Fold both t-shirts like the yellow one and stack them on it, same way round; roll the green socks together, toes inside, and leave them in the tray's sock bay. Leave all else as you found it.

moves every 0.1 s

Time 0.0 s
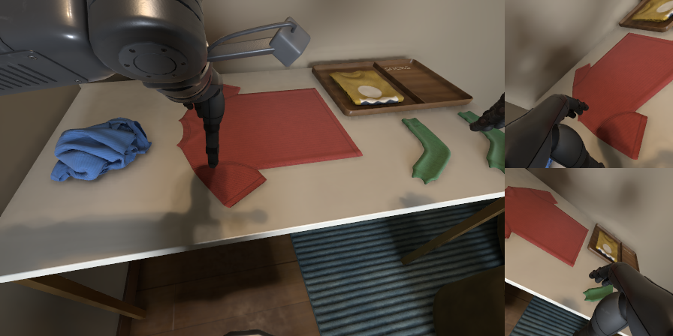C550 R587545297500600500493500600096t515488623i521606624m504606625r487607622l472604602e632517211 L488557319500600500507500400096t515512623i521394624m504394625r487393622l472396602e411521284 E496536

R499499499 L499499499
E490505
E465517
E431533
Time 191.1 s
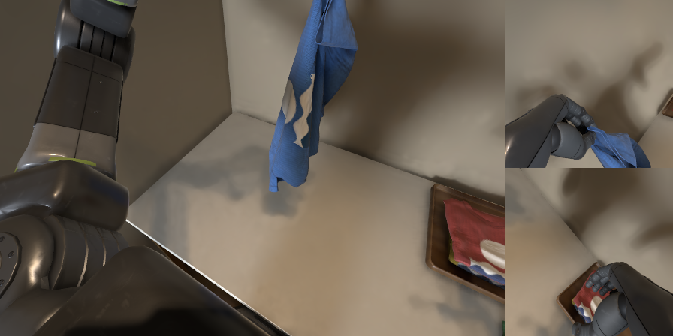C549 R622594280500600500521500598060t515509624i521584626m504585625r488585622l472587609e630558179 L529508346535591524425543449000t515454621i522443626m504445624r487448622l472446609e442531342 E532549

R500478500e499482501 L499478501e506482501
R500478500e499482500 L499478500e507483502
R499482500e499482500 L500482500e505485502
R499488500 L499488500e505492502
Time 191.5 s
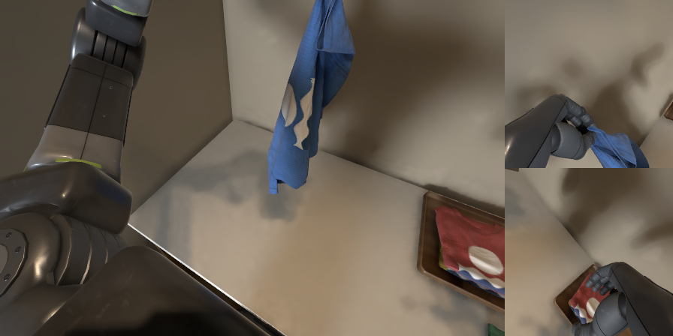C549 R622596281500600500521500598060t515509624i521584626m504585625r488585622l472587609e630561180 L530509347535591524426543449000t515454621i522443626m504445624r487448622l472446609e444534343 E532549

L499495500e505499502
Re500502499
hold
hold
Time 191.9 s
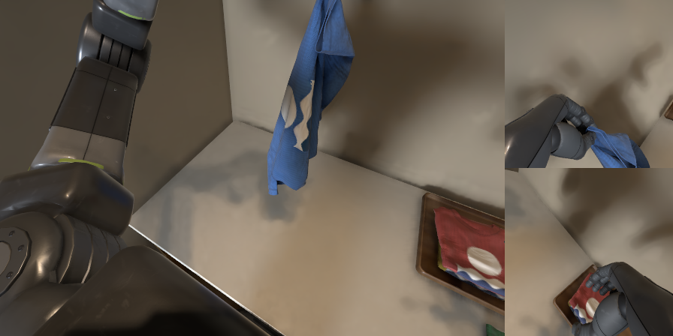C549 R622596281500600500521500598060t515509624i521584626m504585625r488585622l472587609e630560180 L530510347535591524425542449000t515454621i522443626m504445624r487448622l472446609e446535343 E532549

hold
hold
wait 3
E487497
E462489
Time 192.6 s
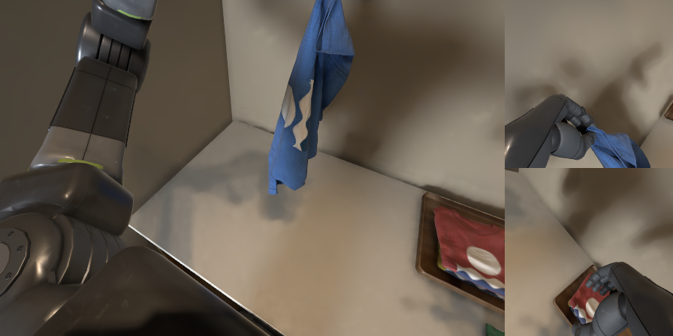C549 R622596282500600500520500598060t515509624i521584626m504585625r488585622l472587609e630560182 L529509347535591524426542448000t515454621i522443626m504445624r487448622l472446609e445535343 E531549

E431480
E411474
E412475
E435482
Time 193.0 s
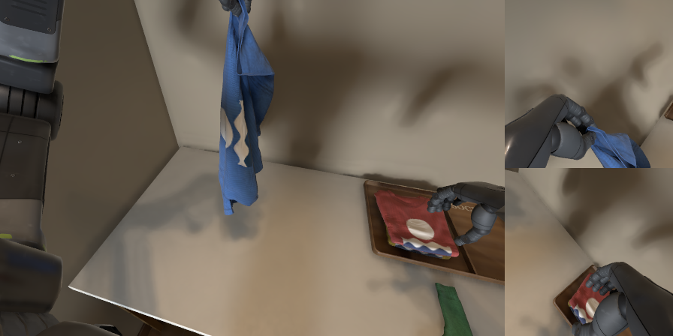C544 R600597315500600500488500599060t515509624i521584626m504585625r488585622l472587609e639562222 L491511348525591534446542427000t515454621i522443626m504445624r487448622l472446609e413536318 E513543

hold
hold
hold
hold
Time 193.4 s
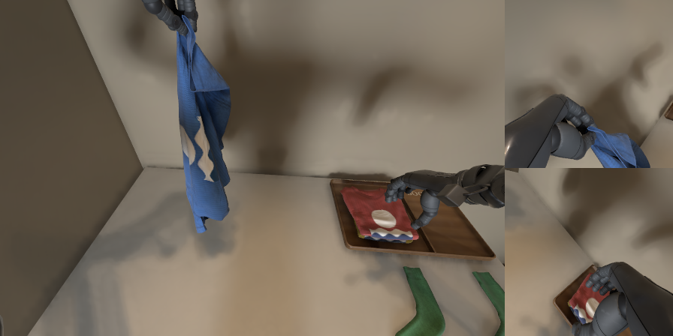C542 R588598326500600500476500597060t515509624i521584626m504585625r488585622l472587609e639563239 L476512346521591537455542421000t515454621i522443626m504445624r487448622l472446609e402537306 E506541

hold
hold
R495498500499500502500
R491498501499501505500
R489497501499501506500
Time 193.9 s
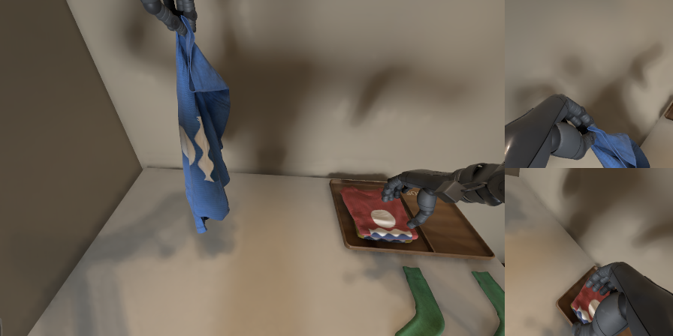C542 R586598327496600499476500597060t515509624i521584626m504585625r488585622l472587609e639563240 L476512346521591537455542421000t515454621i522443626m504445624r487448622l472446609e402537306 E506541

R489497501499501507500
R488497501498501507500
R487497501498501508500t500501500
R486497501498501508500m500499500
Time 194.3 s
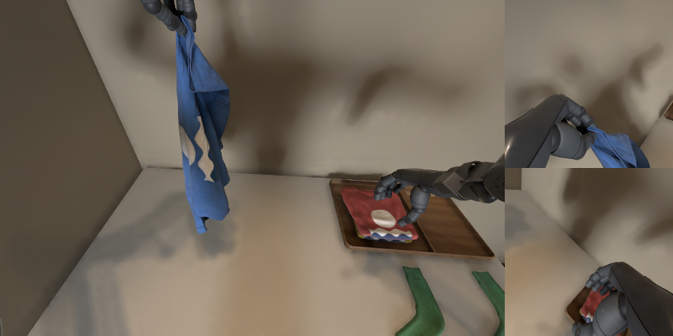C542 R581597327485599497478500597060t515510624i521584626m504585625r488585622l472587609e638565242 L476512346521591537455542421000t515454621i522443626m504445624r487448622l472446609e402537306 E506541

R486497501498502509500
R485497502498502509500
R484497502499502509500r500499500l500499500
R483498502499502509500i500499500
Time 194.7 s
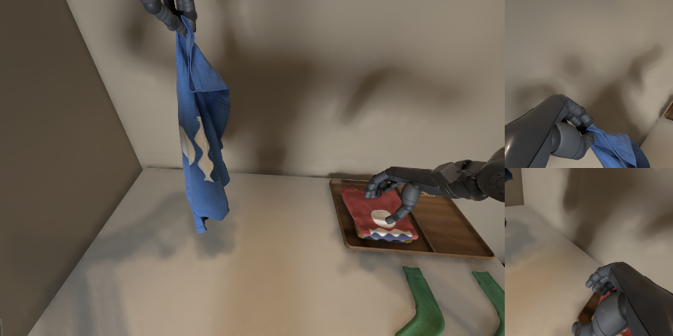C542 R575596328473596495480500598059t515510624i521584626m504584625r488584622l472586609e637566244 L476512346521591537455542421000t515454621i522443626m504445624r487448622l472446609e402537305 E506541

R483498501498502510500i501500500r500499500
R483498502498502510500i500499500m500499500
R483497502498502510500t500501500r500499500
R482497502498502511500i500499500 L499499499
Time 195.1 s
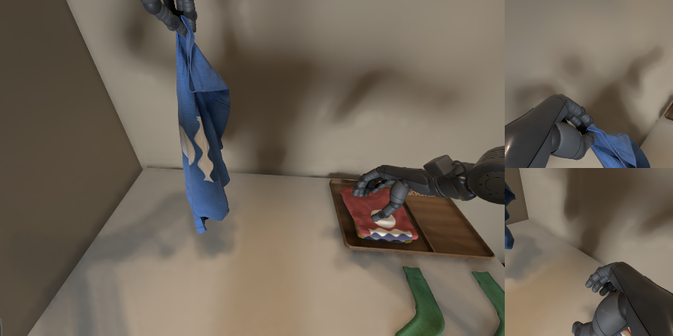C542 R568596329462592493483500598058t515510624i521583626m504583625r488584622l472585609e637569246 L476512346521591537455542421000t515454621i522443626m504445624r487448622l472446609e402537305 E506541

R482497502498502511500
R481498502499502511500
R480498502499503511500t500501500l500499500
R480498502499503512500i500499500m500499500
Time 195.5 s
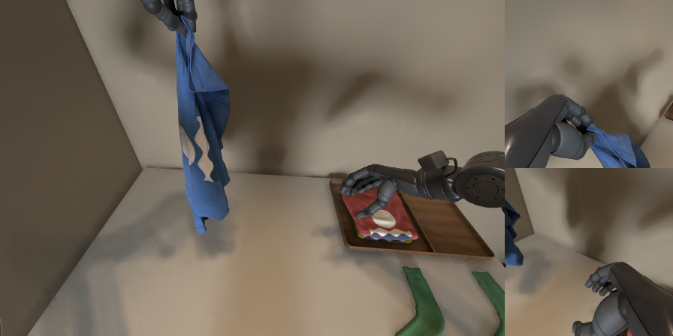C542 R560595331446584493487500599057t515511624i521583626m504583625r488583622l472585609e635572248 L476512346521591537455542421000t515454621i522443626m504445624r487448622l472446609e402537305 E506541

R480498503499503512500r500499500
R480499502499503512500
R481499502499503511500
R481498502499502511500m500499500
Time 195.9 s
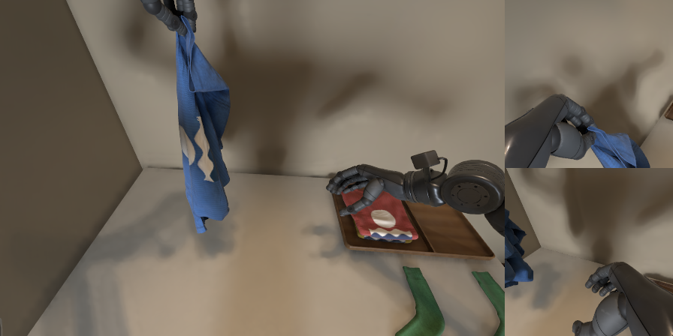C542 R551594332433574494490500600056t515512624i521582626m504582625r488583622l472584609e634575249 L476512346521591537455542421000t515454621i522443626m504445624r487448622l472446609e402537305 E506541

R480498502499502511500r500499500l500499500
R480499502499503511500t500501500i500499500
R480499502499503511500
R481499502500503511500
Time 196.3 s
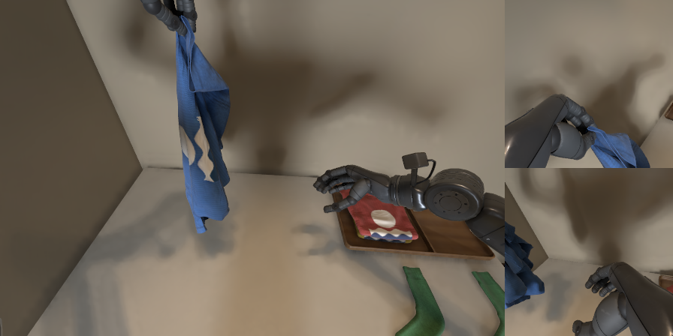C542 R543594333422563495494500600054t515512624i521581626m504581625r488582622l472583609e632580251 L476512346521591537455542421000t515454621i522443626m504445624r487448622l472446609e402537305 E506541

R481499502500503511500
R482499502500504510500t500501500i500499500m500499500
R482499502499504510500r500499500l500499500
R482499501500503510500t500505500i500497500m500498500
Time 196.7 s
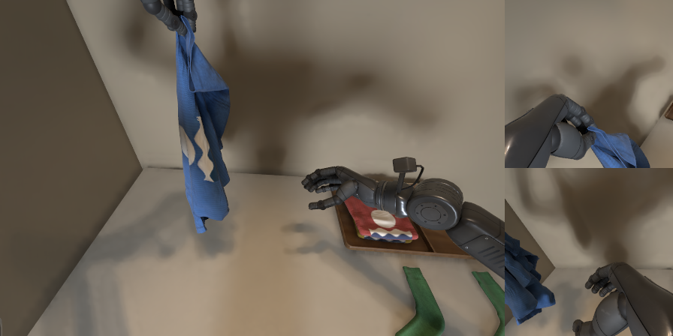C542 R537593335415552499498500600053t515513624i521581626m504581625r488582622l472583609e629585253 L476512346521591537455542421000t515454621i522443626m504445624r487448622l472446609e402537305 E506541

R483499501500503509500t500501500i500499500m500499500
R484499502500503509500
R484499502500503509500
R485500502500503508500
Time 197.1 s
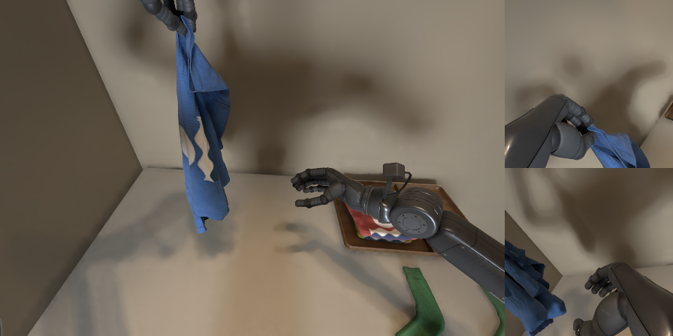C542 R529593336408539502503500600050t515514624i521579626m504580625r488581622l472582609e626591254 L476512346521591537455542421000t515454621i522443626m504445624r487448622l472446609e402537305 E506541

R486500501501503508500
R486500501501502507500
R487499501501502507500r500499500
R488499501500503506500
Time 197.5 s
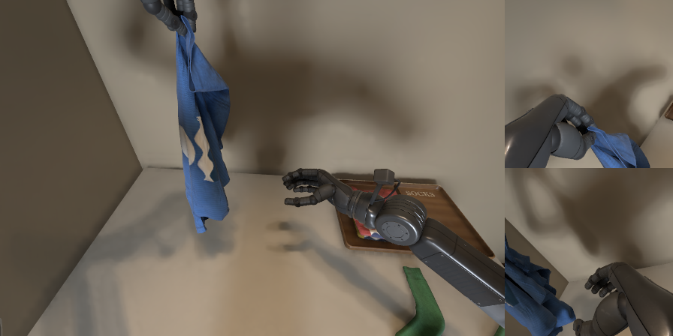C542 R524593337405530506506500600051t515514624i521580626m504580625r488581622l472582609e621598255 L476512346521591537455542421000t515454621i522443626m504445624r487448622l472446609e402537305 E506541

R489499500500503506500
R493499500
hold
hold
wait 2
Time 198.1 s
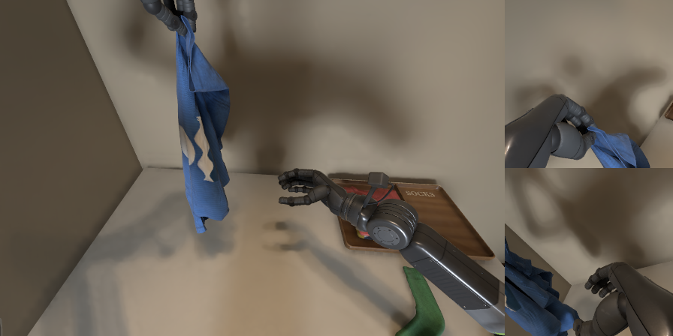C542 R521593337404526508508500600051t515514624i521580626m504580625r488580622l472582609e618603255 L476512346521591537455542421000t515454621i522443626m504445624r487448622l472446609e402537305 E506541

hold
R499497498
R498496498
hold
hold
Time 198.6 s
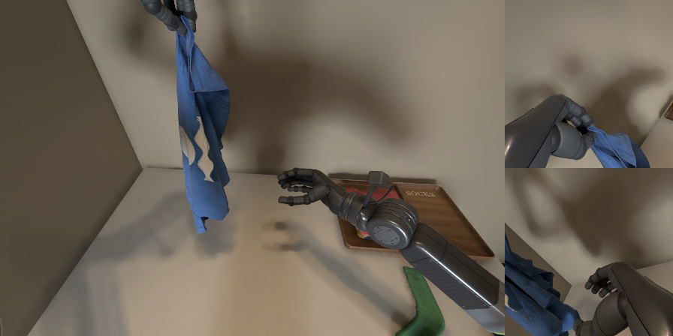C542 R521592337404526508508500600051t515514624i521580626m504580625r488580622l472582609e618603255 L476512346521591537455542421000t515454621i522443626m504445624r487448622l472446609e402537305 E506541

hold
L500499499500503500500
L500499499500505500500
L499498499499507500500
L499498498499508501500
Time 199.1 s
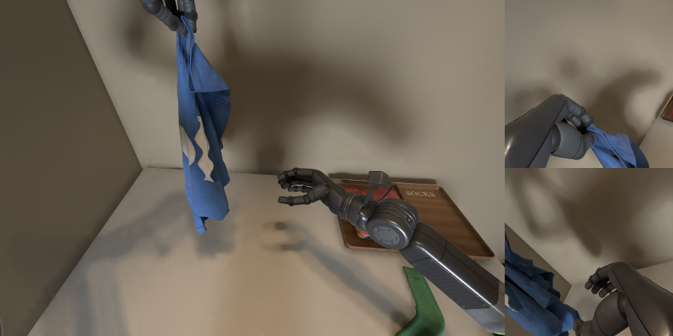C542 R521592337404526508508500600051t515514624i521580626m504580625r488580622l472582609e618603255 L476512346523591535451542424000t515454621i522443626m504445624r487448622l472446609e402538305 E506541

L499499499500509501500
L500499499500509500500
L499499499500510500500
L499499499499511500500
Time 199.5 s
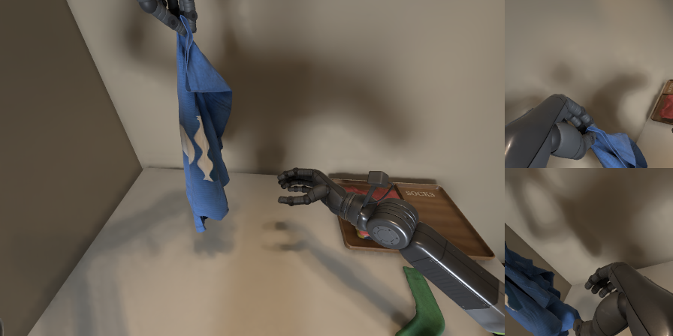C542 R521592337404526508508500600051t515514624i521580626m504580625r488580622l472582609e618603255 L476512346527591531441541430000t515454621i522443626m504445624r487448622l472446609e402540306 E506541

L500499499499511501500
L500498499499511501500
L500498499500511501500
L499499499500512500500
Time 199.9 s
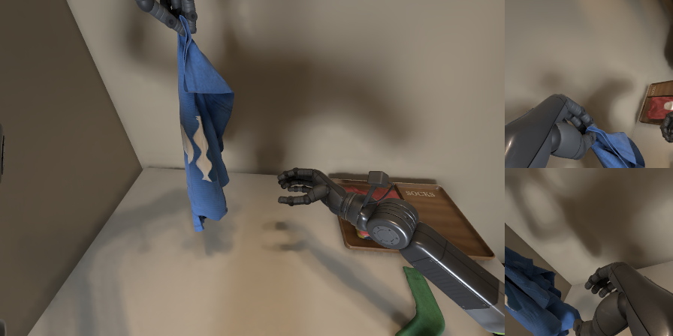C542 R521592337404526508508500600051t515514624i521580626m504580625r488580622l472582609e618603255 L476512346530592526431540440000t515454621i522443626m504445624r487448622l472446609e403542306 E506541

L499499499500512500500
L499499499499512501500
L500498499499513501500
L501498499500513501500
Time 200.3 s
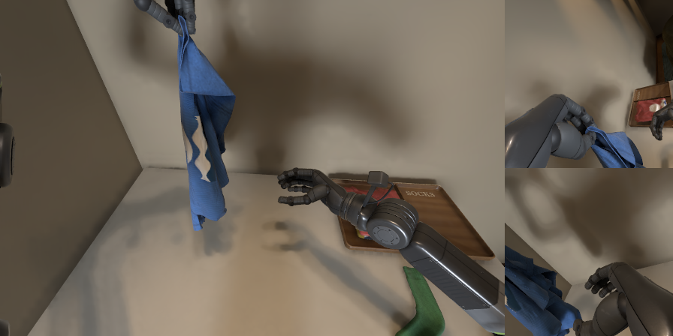C542 R521592337404526508508500600051t515514624i521580626m504580625r488580622l472582609e618603255 L476512346533592520421539453000t515454621i522443626m504445624r487448622l472446609e405543308 E506541

L500499500500513501500
L500499499500513501500
L500499499500513501500
L500498499500512501500
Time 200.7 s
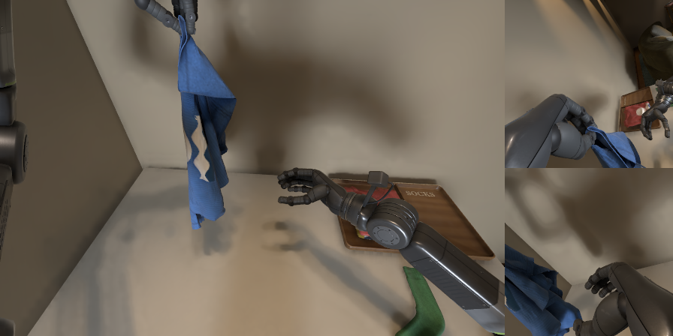C542 R521592337404526508508500600051t515514624i521580626m504580625r488580622l472582609e618603255 L476512346535593513413538468000t515454621i522443626m504445624r487448622l472446609e408543310 E506541

L500498499499512501500
L500498499500512501500
L500499499500512501500
L500499499500511501500
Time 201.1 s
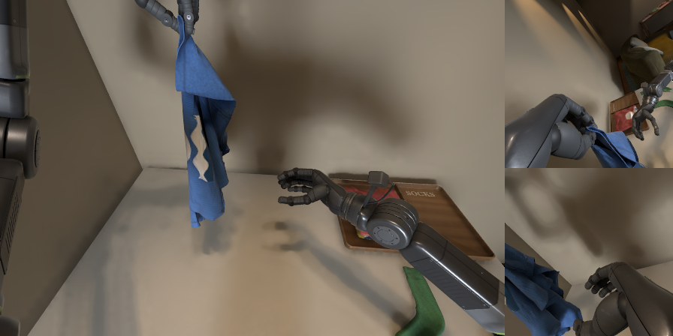C542 R521592337404526508508500600051t515514624i521580626m504580625r488580622l472582609e618603255 L476512346536593507408536483000t515454621i522443626m504445624r487448622l472446609e412542312 E506541

L500499499500511501500
L500499499500511501500
L500499499500510501500
L500498499500509500500
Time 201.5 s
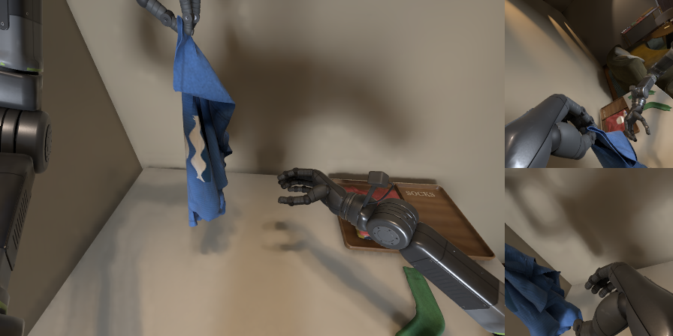C542 R521592337404526508508500600051t515514624i521580626m504580625r488580622l472582609e618603255 L476512346535594501406535496000t515454621i522443626m504445624r487448622l472446609e415540313 E506541

L500498499500509500500
L499499499500509501500
L500499499500508501500e504493500
L500499499500506501500
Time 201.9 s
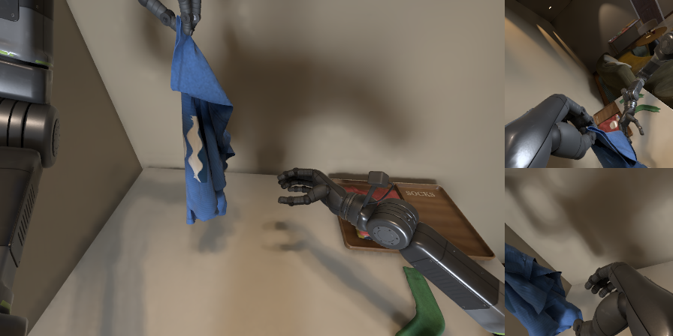C542 R521592337404526508508500600051t515514624i521580626m504580625r488580622l472582609e618603255 L476512346534594497406534508000t515454621i522443626m504445624r487448622l472446609e418538314 E506541

L500498499500504500500
hold
hold
R500499499
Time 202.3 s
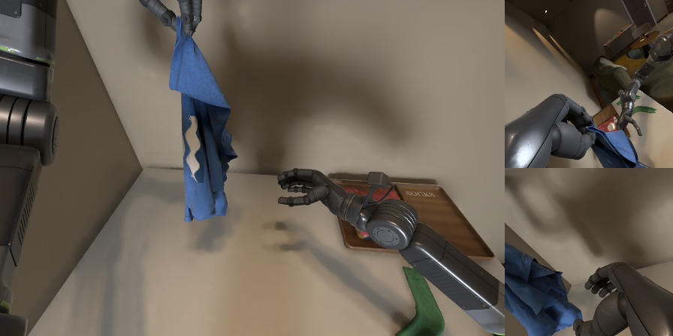C542 R521592337404526508508500600051t515514624i521580626m504580625r488580622l472582609e618603255 L476512346534594496407534511000t515454621i522443626m504445624r487448622l472446609e419538314 E506541

hold
L500499498
hold
L500499498
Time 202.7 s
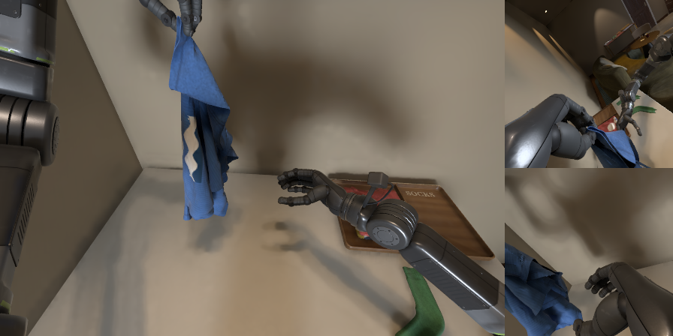C542 R521592337404526508508500600051t515514624i521580626m504580625r488580622l472582609e618603255 L476512346534594496407534511000t515454621i522443626m504445624r487448622l472446609e419538314 E506541

hold
hold
hold
hold
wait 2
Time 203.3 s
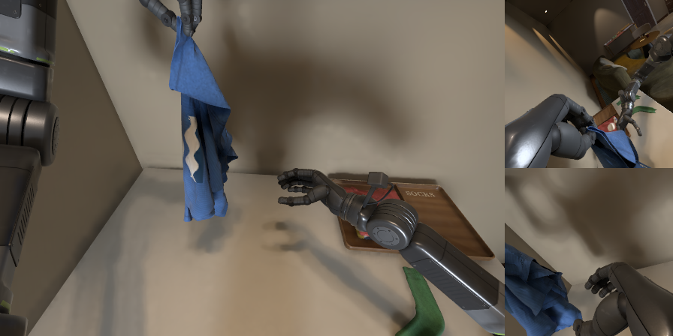C542 R521592337404526508508500600051t515514624i521580626m504580625r488580622l472582609e618603255 L476512346534594496407534511000t515454621i522443626m504445624r487448622l472446609e419538314 E506541

hold
hold
hold
hold
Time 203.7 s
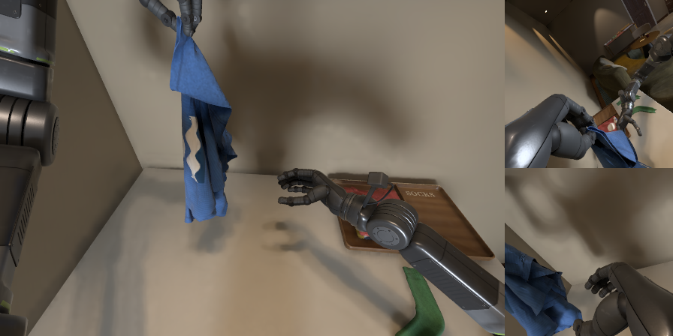C542 R521592337404526508508500600051t515514624i521580626m504580625r488580622l472582609e618603255 L476512346534594496407534511000t515454621i522443626m504445624r487448622l472446609e419538314 E506541

hold
hold
hold
hold
R500492498l500499500
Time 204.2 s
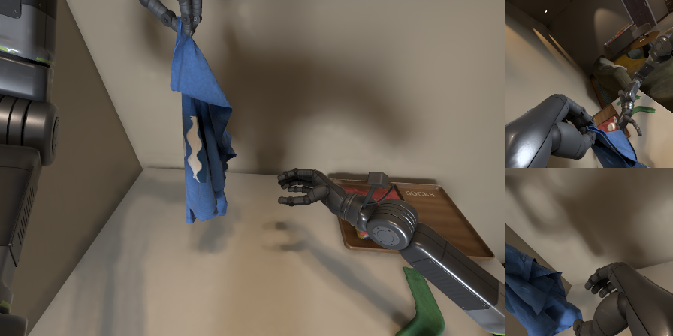C542 R521592337404526508508500600051t515514624i521580626m504580625r488580622l472582609e618603255 L476512346534594496407534511000t515454621i522443626m504445624r487448622l472446609e419538314 E506541

R499485498t500501500i500499500r500499500
R499480497t500505500i500497500m500498500
R498478497t500502500i500499500r500499500l500499500
R498476498t500504500i500497500
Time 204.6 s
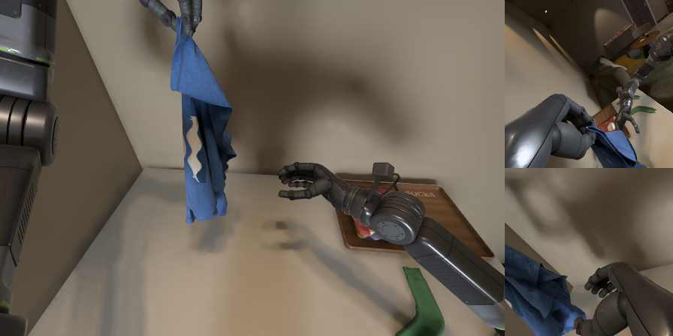C542 R521586337404526508508500600046t515517624i521578626m504578625r488579622l472581609e618602257 L476512346534594496407534511000t515454621i522443626m504445624r487448622l472446609e419538314 E506541

R497474498t500499500i500500499r500499500l500499500
R497473497i500500499
R496472497t500499500i500501500m500499500r500498500l500499500
R495471497i500500501
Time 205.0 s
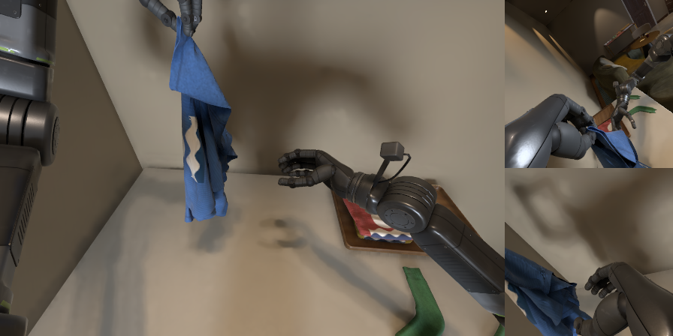C542 R520576336404526508508500600046t515516624i521577625m504578625r488578622l472580609e617599261 L476512346534594496407534511000t515454621i522443626m504445624r487448622l472446609e419538314 E506541

R494471498t500501500i500499501m500499500l500499500
R494471499t500505500i500498500m500499500
R494471499t500501500i500499500r500499500l501499500e496488519
R493472499m500499500e496487519
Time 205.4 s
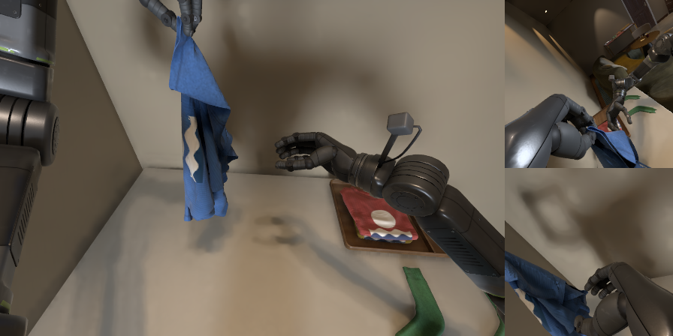C542 R517564336404526508508500600042t515519624i521576626m504577625r488577622l472579609e615596269 L476512346534594496407534511000t515454621i522443626m504445624r487448622l472446609e419538314 E506541

R492472499t500499500i500499500m500499500l500499500 L500498498
R490473499l500499500
R489474499r500499500l500499500
R487476500m500499500l500499500
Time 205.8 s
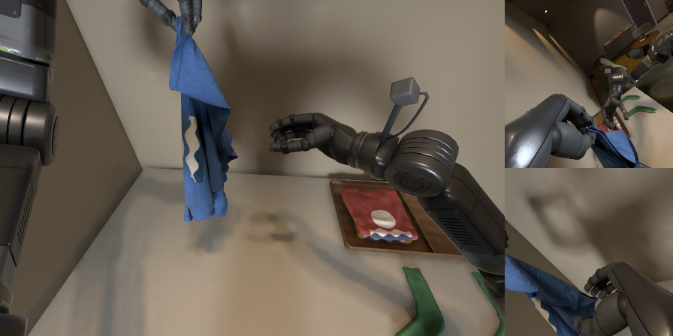C542 R513554336404526508508500600042t515518624i521575626m504576625r488576622l472578609e612591277 L476512345534594496407534511000t515454621i522443626m504445624r487448622l472446609e419538314 E506541

R487478500t500501500i500499500l500499500
R487480500
R488481499r500499500l500499500
R489482499
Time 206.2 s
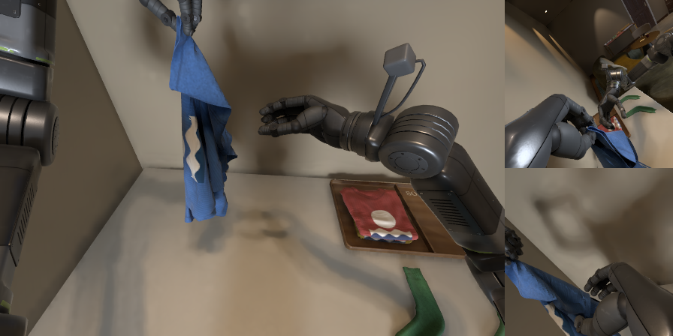C542 R508546336404526508508500600041t515519624i521575626m504575625r488576622l472577609e606587285 L476512345534594496407534511000t515454621i522443626m504445624r487448622l472446609e419538314 E506541

R490485499
R494490499
R498496499
hold
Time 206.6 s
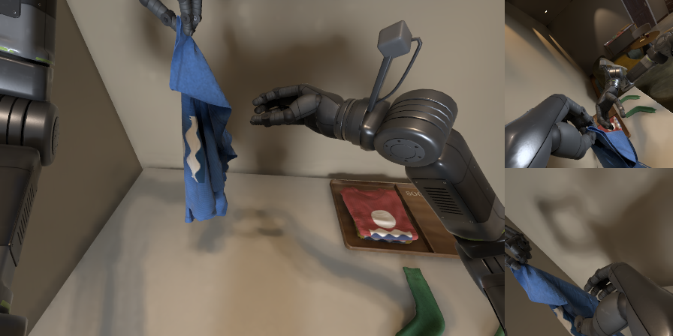C542 R506542337404526508508500600041t515519624i521574626m504575625r488575622l472577609e604584288 L476512345534594496407534511000t515454621i522443626m504445624r487448622l472446609e419538314 E506541

hold
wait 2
R496497500501500501500
R492495501501500502500
R489494502500500503500
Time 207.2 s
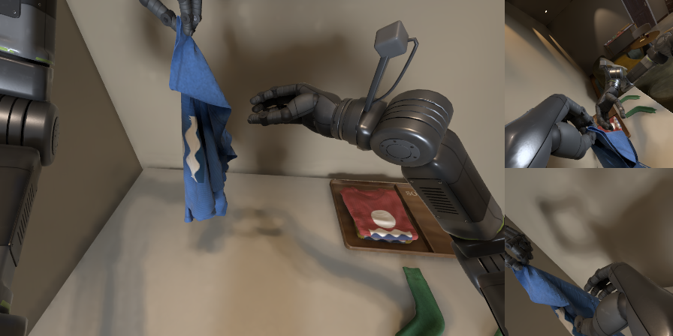C542 R504541337404525508508500600041t515519624i521574626m504575625r488575622l472577609e602585289 L476512345534594496407534511000t515454621i522443626m504445624r487448622l472446609e419538314 E506541

R487495502500500503500
R486495502500500503500
R485495502
R484495501501500502500
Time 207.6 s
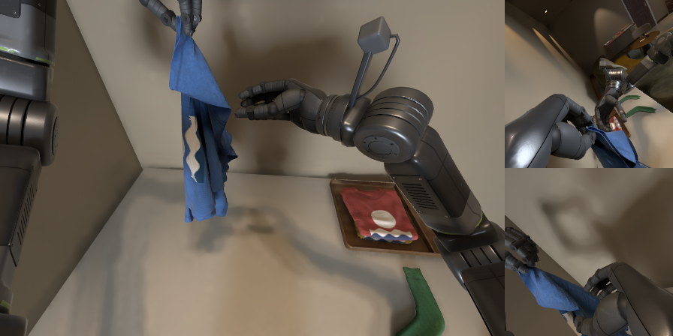C542 R499540338403522508508500600041t515519624i521574626m504575625r488575622l472577609e597585292 L476512345534594496407534511000t515454621i522443626m504445624r487448622l472446609e419538314 E506541

R484496500501500503500
R485497500500500503500
R486497500500500502500
R487497499500500502500
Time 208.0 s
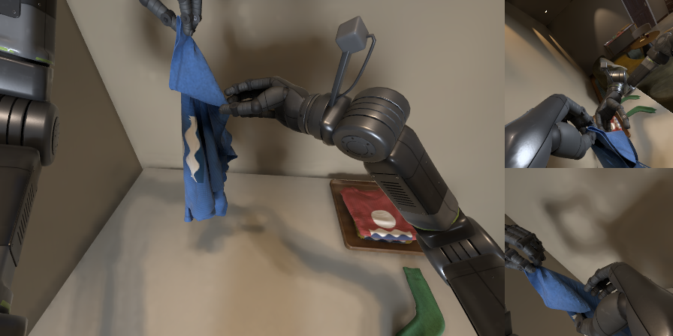C542 R492538339402518507508500600041t515519624i521574626m504575625r488575622l472577609e591586295 L476512345534594496407534511000t515454621i522443626m504445624r487448622l472446609e419538314 E506541

R490498499
R494499499
hold
hold
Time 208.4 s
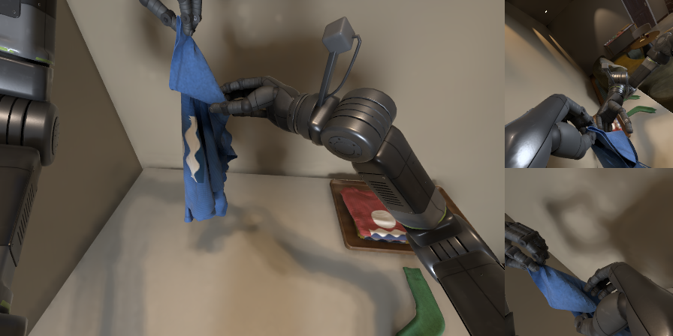C542 R489538339402517508508500600041t515519624i521574626m504575625r488575622l472577609e588587296 L476512345534594496407534511000t515454621i522443626m504445624r487448622l472446609e419538314 E506541

hold
hold
hold
R502499498
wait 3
Rt500503500i500497500m500497500r500497500l500497500
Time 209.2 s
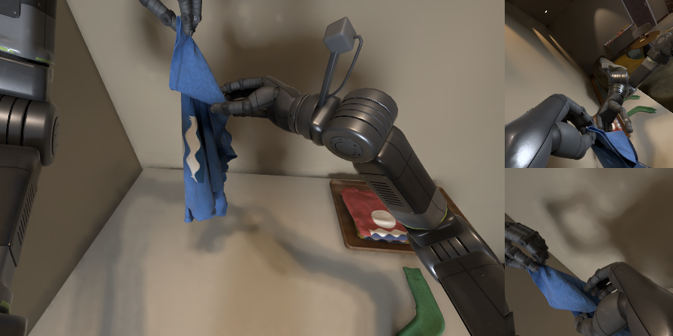C542 R489538339402517508508500600041t515519624i521574626m504575625r488575622l472577609e588587296 L476512345534594496407534511000t515454621i522443626m504445624r487448622l472446609e419538314 E506541

Rm500499500
Rt501512498i500494499m500497499
Rt500502500i500498500m500499500
Rt500507498i500495499m500497499r500496500l500496500
